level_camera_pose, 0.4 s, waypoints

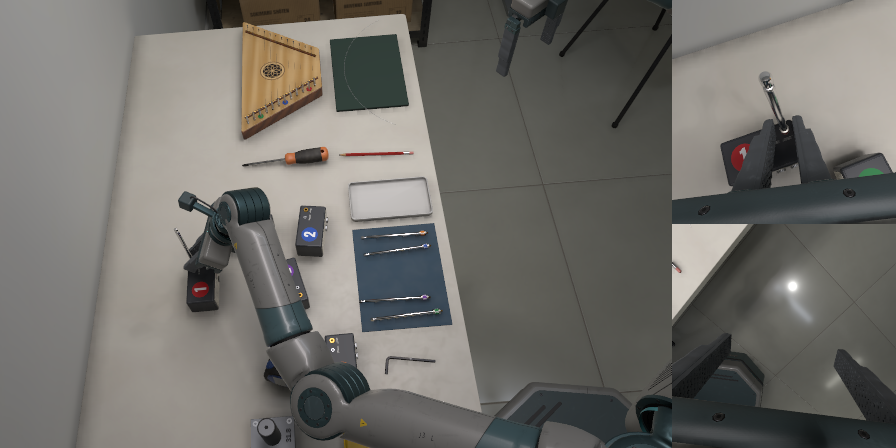R 362 914 945, 0 100 0, 77 0 64, 128. L -331 1055 544, -55 83 8, 13 -1 99, 22. Camera 1126, -4 86 51, 100 4 0
R590728486500600500577500564128 L417764386445583508513499599022

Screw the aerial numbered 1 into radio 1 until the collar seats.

R591728486500600500577500564128 L417763386447582479463500593022
